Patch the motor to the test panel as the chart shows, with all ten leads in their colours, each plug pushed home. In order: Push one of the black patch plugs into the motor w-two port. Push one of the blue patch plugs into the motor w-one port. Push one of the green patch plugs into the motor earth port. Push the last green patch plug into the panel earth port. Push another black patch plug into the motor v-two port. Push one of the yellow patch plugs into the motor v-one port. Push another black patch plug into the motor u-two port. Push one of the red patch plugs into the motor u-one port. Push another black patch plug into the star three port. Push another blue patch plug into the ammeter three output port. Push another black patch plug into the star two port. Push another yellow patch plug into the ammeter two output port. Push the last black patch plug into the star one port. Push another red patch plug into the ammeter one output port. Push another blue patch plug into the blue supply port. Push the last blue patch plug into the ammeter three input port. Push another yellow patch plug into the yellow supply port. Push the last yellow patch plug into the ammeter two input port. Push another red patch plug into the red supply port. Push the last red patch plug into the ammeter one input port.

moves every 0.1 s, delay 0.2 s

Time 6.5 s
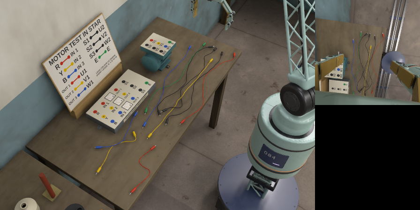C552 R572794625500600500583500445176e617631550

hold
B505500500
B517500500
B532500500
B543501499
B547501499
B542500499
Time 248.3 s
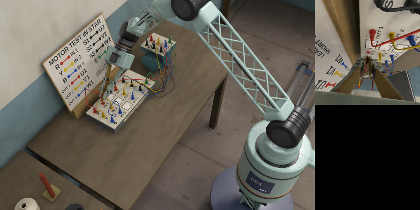C552 R435844546460567438584500446009e536705546

R500503500
R500507499501500500500
R500509499
R500508500
R500508501
R500509500
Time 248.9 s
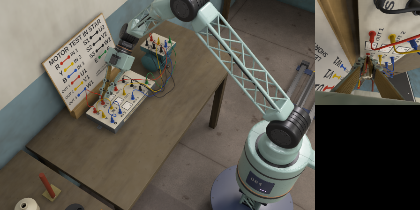C552 R435847546460567438584501446009e535707547

R500512500
R500514500
R500517500
R501519499
R501518499
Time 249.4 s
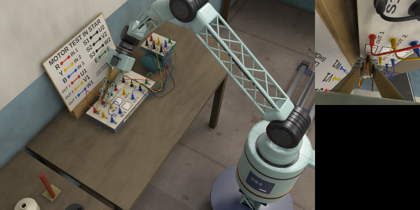C552 R435849546458565437584501446010e534709549

R500514498
R500506498
R500499498
R500497498
hold
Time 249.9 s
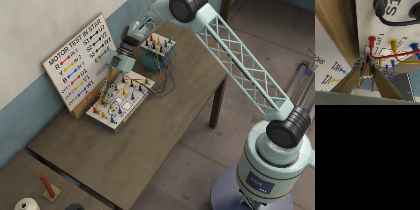C552 R435850546459567438584501446010e534709548

hold
R500500500500500500500
hold
hold
hold
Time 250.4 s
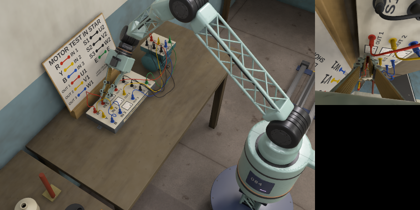C552 R435850546460568439584501445010e535708547

R500500500500500500514
hold
hold
hold
hold
R502495503499500501500
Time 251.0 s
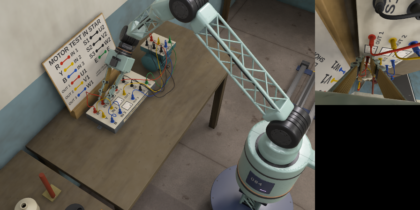C552 R435850546460568439584501445024e535708547

R506489507498500501500
R514479511
R522469511500499500500
R529459504503499498500
R533455495506500495540
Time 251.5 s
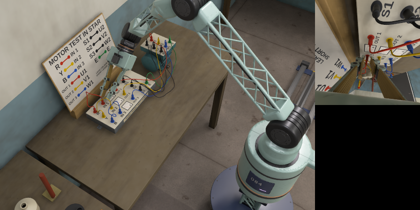C552 R440843549459567438584501445024e541702548

R534453488508500493540
R532456487510499492540
R527463487511498491540
R522470488512498490540
R514479491510499491527
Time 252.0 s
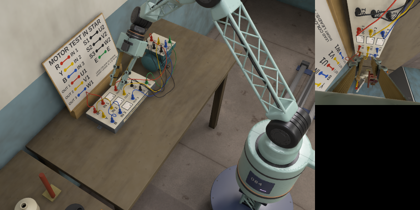C552 R457820546464578449583502444046e559676530

R508486494507499493500
R504493497504499496500
hold
R500500500500499499500
hold
